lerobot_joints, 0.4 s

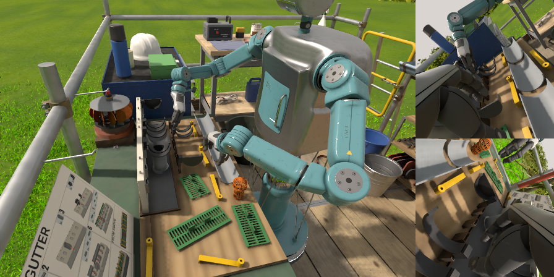R joints 42 43 -42 100 75 -63 -63, 506 -179 875, 35 0 -94, 1 100 0, 17, tips 16 25 124, 15 69 126, 6 44 74. L joints 36 51 -45 118 83 -53 -35, 400 117 903, 6 -25 -97, -23 94 -26, 63, tips 15 -7 125, 21 -86 125, 4 -86 125. Torso joints 313. Base. Camera 616 786 1456, -22 -79 -57, -97 25 4
{"right_j1.pos": 42.3, "right_j2.pos": 43.1, "right_j3.pos": -41.6, "right_j4.pos": 99.7, "right_j5.pos": 74.8, "right_j6.pos": -62.6, "right_j7.pos": -62.9, "right_grip.pos": 17, "right_thumb_x.pos": 15.5, "right_thumb_y.pos": 24.7, "right_thumb_z.pos": 124.0, "right_index_x.pos": 15.5, "right_index_y.pos": 69.0, "right_index_z.pos": 125.6, "right_middle_x.pos": 6.3, "right_middle_y.pos": 43.8, "right_middle_z.pos": 74.2, "left_j1.pos": 35.9, "left_j2.pos": 51.2, "left_j3.pos": -44.5, "left_j4.pos": 117.7, "left_j5.pos": 83.3, "left_j6.pos": -52.5, "left_j7.pos": -34.7, "left_grip.pos": 66, "left_thumb_x.pos": 14.8, "left_thumb_y.pos": -7.4, "left_thumb_z.pos": 124.6, "left_index_x.pos": 21.1, "left_index_y.pos": -85.8, "left_index_z.pos": 125.5, "left_middle_x.pos": 3.8, "left_middle_y.pos": -85.9, "left_middle_z.pos": 125.5, "t1.pos": 312.7, "forward.pos": 0.0, "left.pos": 0.0, "turn_left.pos": 0.0}

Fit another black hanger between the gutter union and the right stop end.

{"right_j1.pos": 40.0, "right_j2.pos": 42.0, "right_j3.pos": -42.4, "right_j4.pos": 97.0, "right_j5.pos": 73.8, "right_j6.pos": -59.6, "right_j7.pos": -65.7, "right_grip.pos": 17, "right_thumb_x.pos": 16.2, "right_thumb_y.pos": 25.0, "right_thumb_z.pos": 124.0, "right_index_x.pos": 15.8, "right_index_y.pos": 68.7, "right_index_z.pos": 124.9, "right_middle_x.pos": 6.3, "right_middle_y.pos": 43.9, "right_middle_z.pos": 74.4, "left_j1.pos": 35.9, "left_j2.pos": 51.2, "left_j3.pos": -44.5, "left_j4.pos": 117.8, "left_j5.pos": 83.3, "left_j6.pos": -52.5, "left_j7.pos": -34.7, "left_grip.pos": 66, "left_thumb_x.pos": 14.9, "left_thumb_y.pos": -7.1, "left_thumb_z.pos": 124.6, "left_index_x.pos": 21.1, "left_index_y.pos": -86.2, "left_index_z.pos": 125.5, "left_middle_x.pos": 3.9, "left_middle_y.pos": -86.4, "left_middle_z.pos": 125.5, "t1.pos": 312.7, "forward.pos": -0.1, "left.pos": 0.0, "turn_left.pos": 0.0}
